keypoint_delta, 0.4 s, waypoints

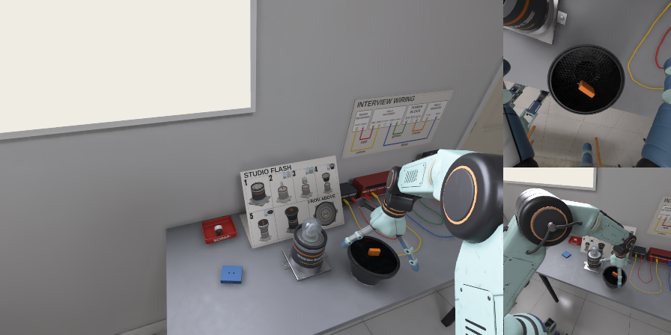R 395 596 482, 1 100 4, 99 -2 12, 142, tips 0 -108 128, 95 54 130, -94 55 130. Base. Camera 748, 0 54 84, 100 0 0

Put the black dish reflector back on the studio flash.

R502507502498498494498502492t500499500i500500500m500500500 B500500500
